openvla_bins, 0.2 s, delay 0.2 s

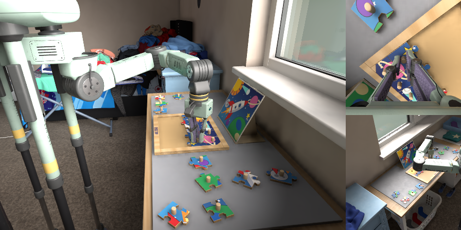R 92 82 823, 3 91 40, -85 -19 49, 12. Base. Camera 452, -3 -91 -41

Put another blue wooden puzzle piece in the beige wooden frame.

128 126 127 128 128 128 56 128 128 128
